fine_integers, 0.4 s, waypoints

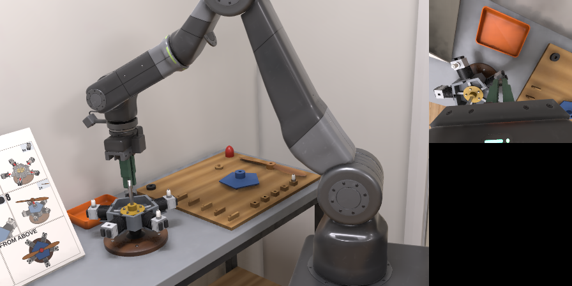R 570 -54 926, 0 0 -100, 3 -100 0, 8. Base. Camera -26 988 1424, 32 -89 -33, -94 -32 -6
57028,-5449,92648,-31392,-462,64,796,0,0,0

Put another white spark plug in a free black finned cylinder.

56988,-5449,91843,-31382,-462,47,2096,-2,-3,2
